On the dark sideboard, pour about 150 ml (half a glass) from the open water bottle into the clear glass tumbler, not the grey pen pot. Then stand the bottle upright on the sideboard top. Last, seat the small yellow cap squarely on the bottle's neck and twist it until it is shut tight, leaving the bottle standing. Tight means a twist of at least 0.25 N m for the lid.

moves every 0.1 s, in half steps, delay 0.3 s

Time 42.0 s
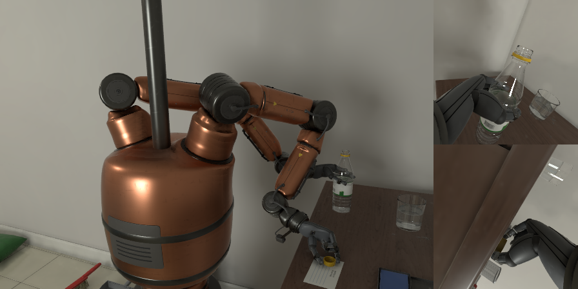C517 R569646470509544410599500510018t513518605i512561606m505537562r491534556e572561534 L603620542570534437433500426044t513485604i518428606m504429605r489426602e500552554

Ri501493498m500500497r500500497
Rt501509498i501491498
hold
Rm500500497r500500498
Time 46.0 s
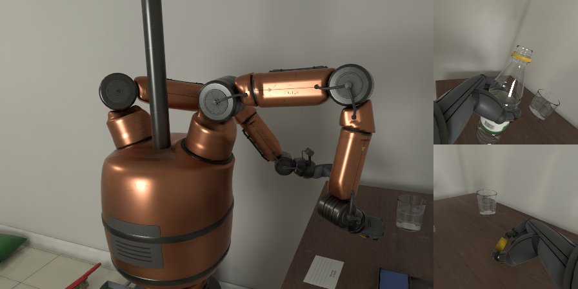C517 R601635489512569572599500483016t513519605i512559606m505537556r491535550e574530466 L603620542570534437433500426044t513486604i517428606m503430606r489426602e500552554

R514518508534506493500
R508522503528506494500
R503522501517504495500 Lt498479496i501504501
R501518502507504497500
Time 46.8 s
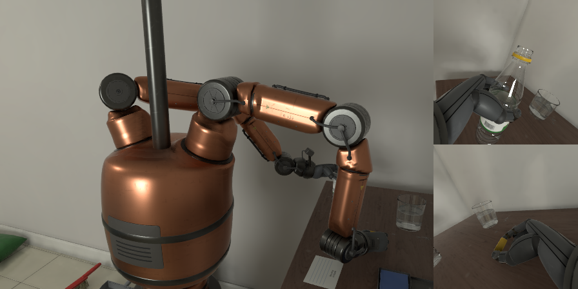C517 R606640492522539589597500476016t513519605i512559606m505537556r491535550e571550460 L603620542570534437433500426045t512486604i517427606m503430606r489426602e500552554

hold
R500504500
R500508500 Lt500478495i500505500m500511498r501505500
R500508500
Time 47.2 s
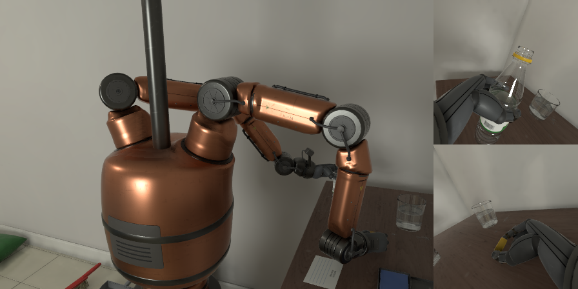C517 R606640492522539589597500476016t513519605i512559606m505537556r491535550e571550460 L603620542570534437433500426045t512486604i517427606m503430606r489426602e500552554

R500506500
R500504500
R500504500
R500504500
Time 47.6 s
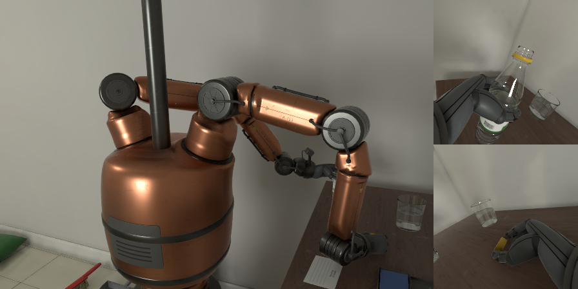C517 R606642492522539589597500476016t513519605i512559606m505537556r491535550e570552460 L603620542570534437433500426044t512485604i517428606m503430606r490426602e500552554

R500506500
hold
R498504501
R498506501
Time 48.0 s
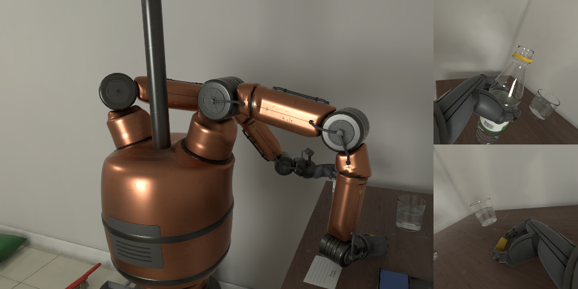C517 R606643492522539589597500476016t513519605i512559606m505537556r491535550e570553460 L603620542570534437433500426044t512485604i517428606m503430606r490426602e500552554

R500500500
hold
hold
hold
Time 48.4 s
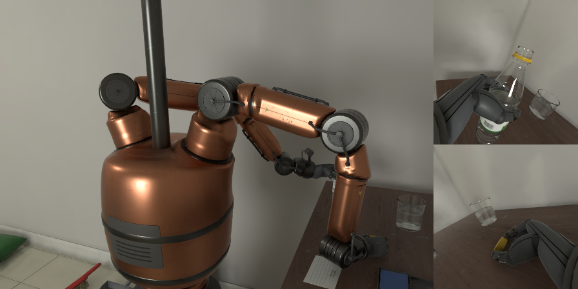C517 R606643492522539589597499476016t513519605i512559606m505537556r491535550e570553460 L603620542570534437433500426044t512485604i517428606m503430606r490426602e500552554

hold
hold
Rt500507499i501494499
R498500501t500503500i500497500
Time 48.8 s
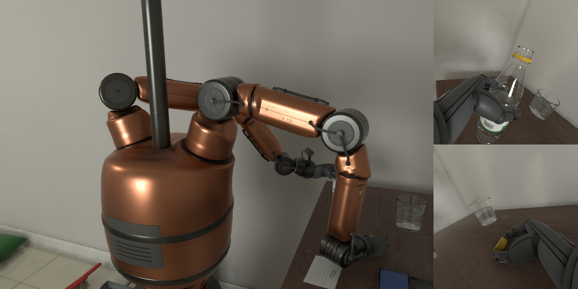C517 R606643492522539589597500476016t513519605i512559606m505537556r491535550e570553460 L603620542570534437433500426044t512485604i517428606m503430606r490426602e500552554

Rt500499500i500501500
Rt500497500i500503500
Rt500495500i500504500
Rt500489499i500511499m500500502r500500502
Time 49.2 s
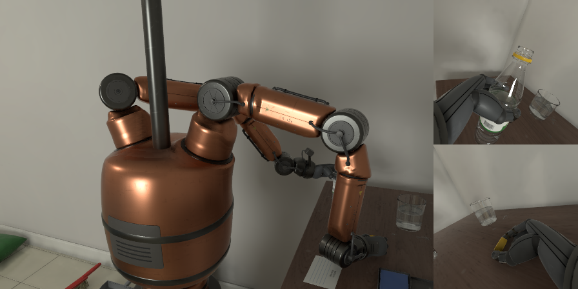C517 R606643492522539589597500476017t513518605i512560606m505537556r491535550e570553460 L603620542570534437433500426044t512485604i517428606m503430606r490426602e500552554

Rt500492499i500509499m500500504r500500503
Ri500505499m500500505r500500504
Rt500499500i500501500r500500504 Lt501479496r500505500
Rm500500502r500500504
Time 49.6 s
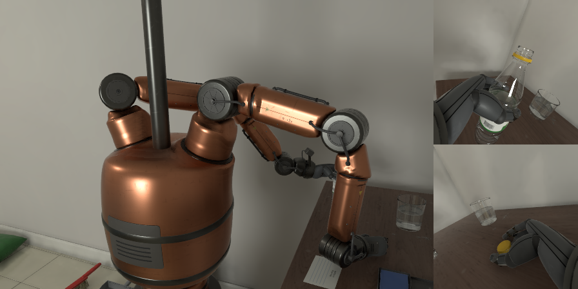C517 R606643492522539589597500476031t513510605i512569605m505537558r491535551e570553460 L603620542570534437433500426044t512485604i517428606m503430606r490426602e500552554

Rm500500501r500500504
R501496497498500501500r500499504
R500490494494500502500
R498482490487500505500r501500502
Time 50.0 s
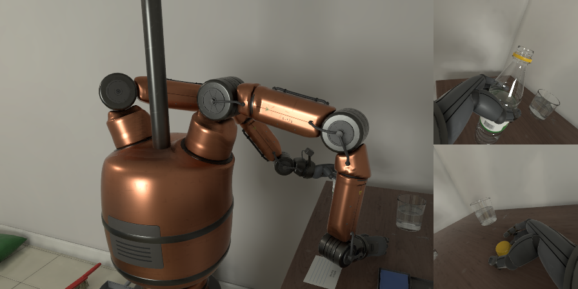C517 R606643492522540589597500476032t512509605i512570605m505537562r491534556e570553460 L603620542570534437433500426044t513486604i517428606m503430606r489426602e500552554

R498476490479500506500r500500499
R500474494471500507500r500500498
R499472498464500508500r500500497
R500472500465500509500
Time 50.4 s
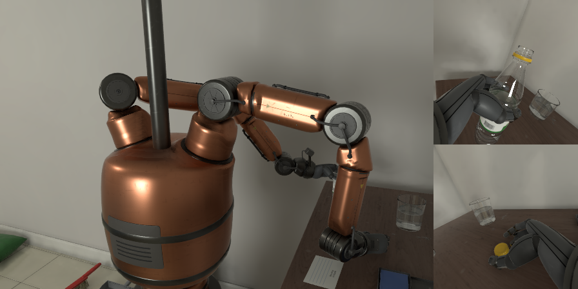C517 R605640490521548585597500476032t512509605i512570605m505537562r492534558e572545461 L603620542570534437433500426045t513486604i517428606m503430606r489426602e500552554

R501476502465500509500
R501480504465500509500
R502482506467500509500
R501488502479500506500
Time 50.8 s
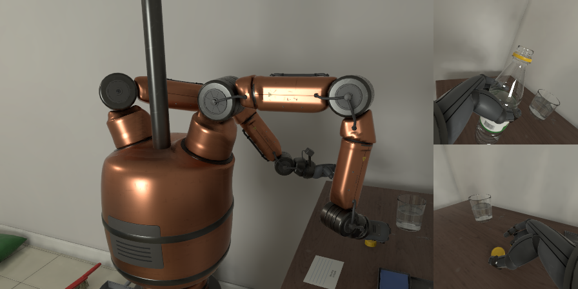C517 R605636489517570570597500476032t512509605i512570605m505537562r492534555e575530468 L603620542570534437433500426045t513486604i517428606m503430606r489426602e500552554

hold
R500500500
hold
hold
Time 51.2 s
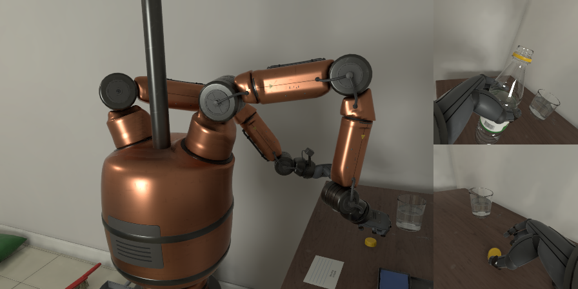C517 R605634489514581557597500476032t512509605i512570605m505537562r492534555e576523473 L603620542570534437433500426045t513486604i517428606m503430606r489426602e500552554

hold
R498500501497496499500
R499500503493492498500
R500500506487486499500
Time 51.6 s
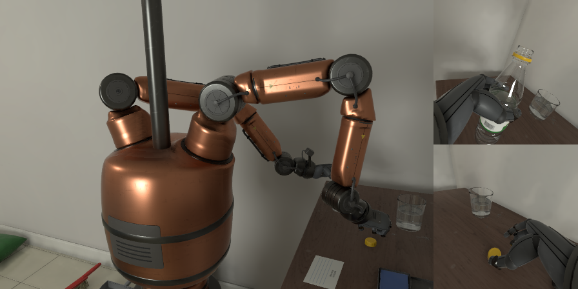C517 R605634489514581558597500476032t512509605i512570605m505537562r492534555e576523473 L603620542570534437433500426045t513486604i517428606m503430606r489426602e500552554

R501500508482482498500
R501502508478478498500 Lt499478495
R502504510476476499500
R501506508476476499500
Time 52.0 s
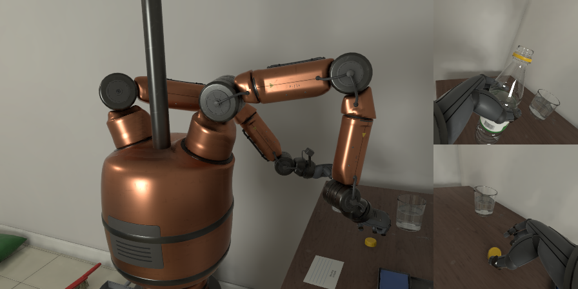C517 R605634490510585551599497485032t512509605i512570605m505537562r492534555e576522476 L603620542570534437433500426045t513486604i517428606m503430606r489426602e500552554

R501506508477474496500
R502506506477474496500
R500508506476474499500
R501508504476476499500
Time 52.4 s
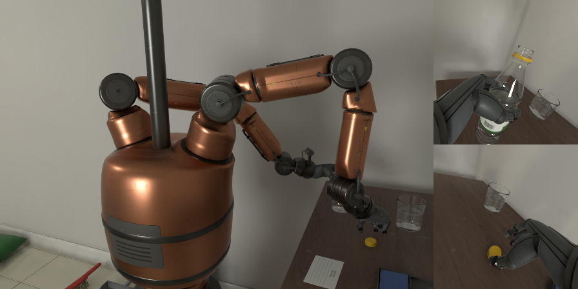C517 R605636492504593537600494504032t512509605i512570605m505537562r492534555e578520481 L603620542570534437433500426044t513486604i517427606m503430606r489426602e500552554

R501508504475476497500
R499508503475476497500
R499508503476476499500
R499506503478476498500
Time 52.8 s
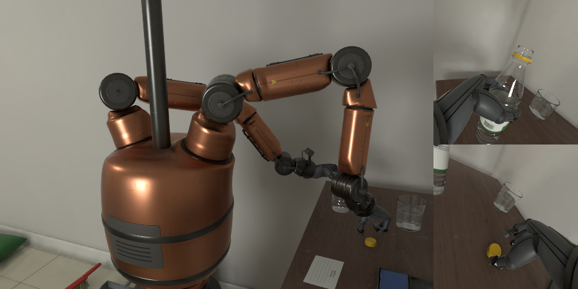C517 R606638492500598520597495524032t512509605i512570605m505537562r492534555e579520487 L603620542570534437433500426044t513485604i517427606m503430606r489426602e500552554

R500506504480478497500
R499506503487486499500
R501506502494492500500
R499504498496496500500
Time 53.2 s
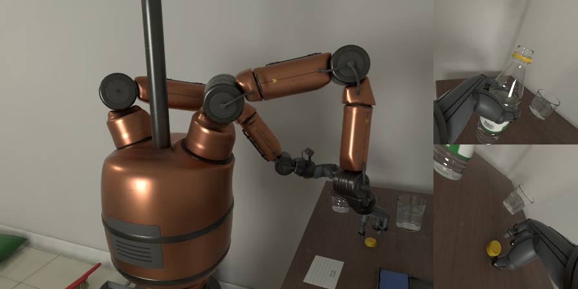C517 R605640492500600503591498541032t512509605i512570605m505537562r492534555e580520493 L603620542570534437433500426044t513485604i517427606m503430606r489426602e500552554

hold
hold
hold
R500502500
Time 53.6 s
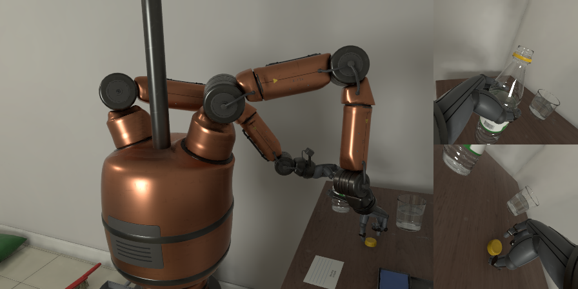C517 R605640492501600499590500545032t512509605i512570605m505537562r492534555e580520494 L603620542570534437433500426044t513485604i517427606m503430606r489426602e500552554

R498506501503502501500
R498510501
R498510501
R500510500
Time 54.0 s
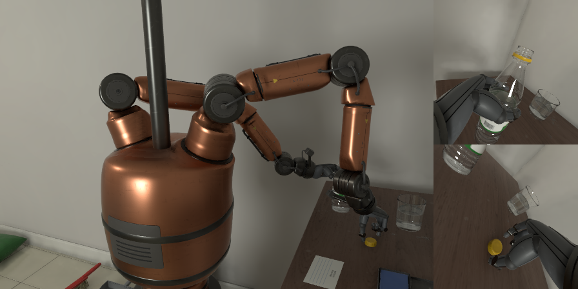C517 R605641492500600500590500544032t512509605i512570605m505537562r492534555e580521494 L603620542570534437433500426044t513485604i517427606m503430606r489426602e500552554

R500508500
R500506500 Lt499479496m501512497
R498506501
R498506501
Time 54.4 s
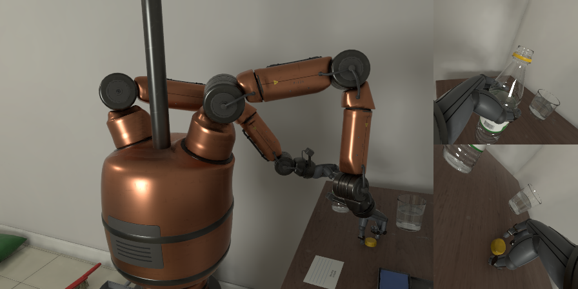C517 R605643493500600500590500544032t512509605i512570605m505537562r492534555e581523494 L603620542570534437433500426044t513485604i517427606m503430606r489426602e500552554

R500506500
R499506498
R500500500
Rt500501500
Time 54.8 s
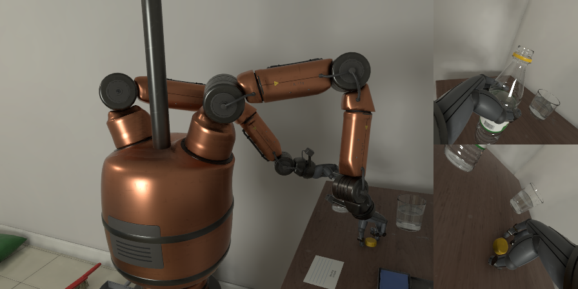C517 R605645493500600500590500544032t513508605i512570605m505537562r492534555e581525494 L603620542570534437433500426045t513486604i517428606m504430606r489426602e500552554

R500500500
hold
hold
hold
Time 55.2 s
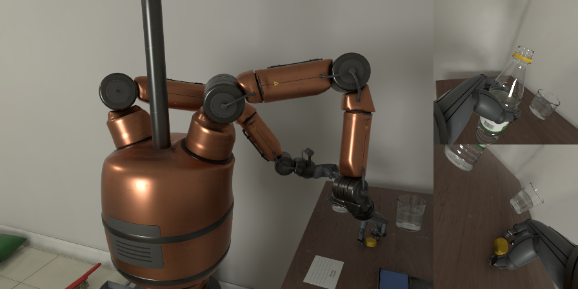C517 R605645493500600501590500544032t513509605i512570605m505537562r492534555e581525494 L603620542570534437433500426045t512486604i517428606m504430606r489426602e500552554

R499498498t500502500i500498500
Rt500504500i500496500
R500498500t500506500i500494500m500500498r500500498
R500498500t500506500i501494500m500500497
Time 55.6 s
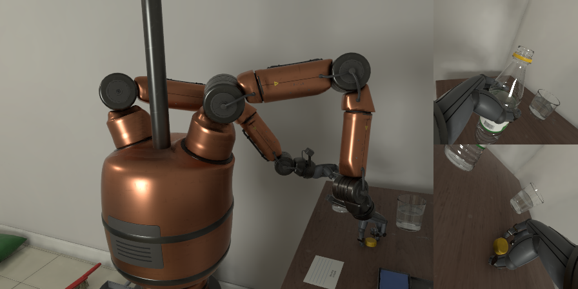C517 R605645493500600500590500544031t513509605i512569605m505537562r492534555e581524494 L603620542570534437433500426045t512486604i517428606m504430606r489426602e500552554

Ri500495500m500500501r500500501
Rt500504500i500495500
Rt500504500i500495500
Rt500504500i500495500
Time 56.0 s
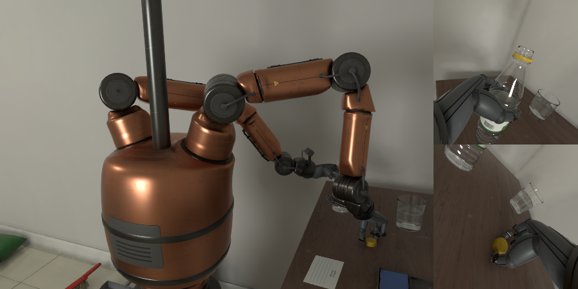C517 R605644492500600500590500544022t513515605i513563605m505537560r492534554e581524494 L603620542570534437433500426045t512486604i517428606m504430606r489426602e500552554

Rt500504500i500495500
Rt500503499i500497499
Rt500506499i501495499m500500498r500500498
Rm500500497
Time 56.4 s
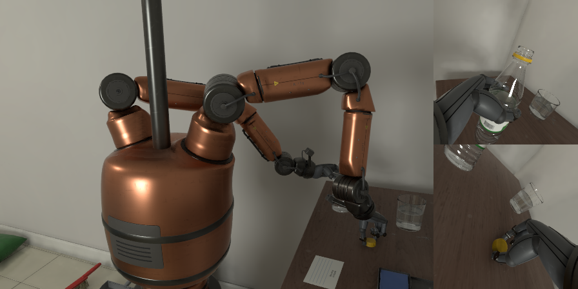C517 R605644492500600500590500544017t513518605i513559606m505537562r492534556e581524494 L603620542570534437433500426045t512486604i517428606m504430606r489426602e500552554

Rt500507499i500494499r500500497
Ri500493499m500500497
Rm500500497r500500498 Lt500478495
hold
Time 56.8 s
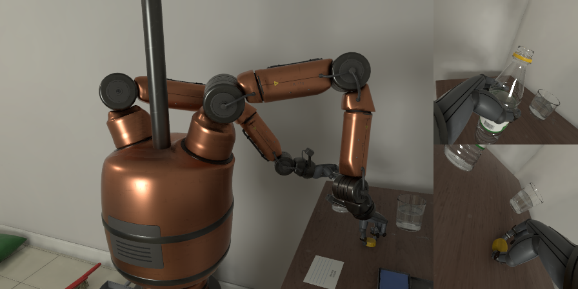C517 R605644492500600500590500544016t513519605i513559605m505537560r492534554e581524494 L603620542570534437433500426045t512486604i517428606m504430606r489426602e500552554

R500498500m500500498r500500498
R500490500
R500480500498500501500
R498464501498494501500r500501499
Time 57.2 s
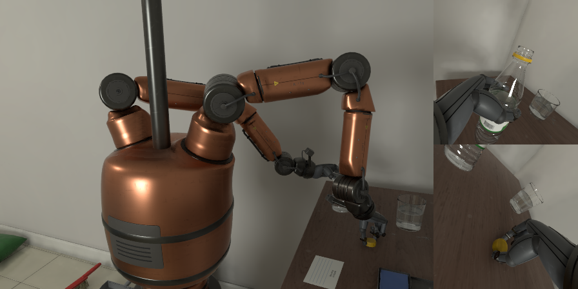C517 R605644492500600500590500544016t513519605i512558606m505537557r492534552e581524494 L603620542570534437433500426044t513485604i517428606m504430606r489426602e500552554

R498448501501486502500
R500430500501476502500
R500418500500470500500
R500414500500466500500
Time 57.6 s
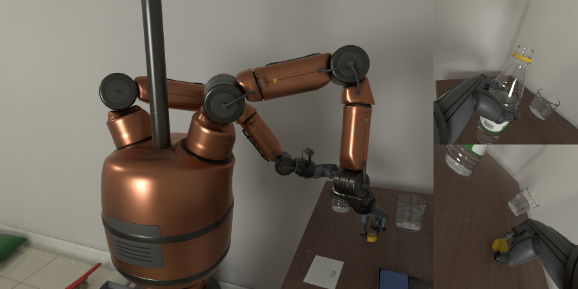C517 R605637493500600500588500548016t513519605i512558606m505537556r492534550e579517493 L603620542570534437433500426044t513485604i517428606m504430606r489426602e500552554

R500414500501466502500
R500412500501466502500
R501412502502466499500
R500414504502466499500
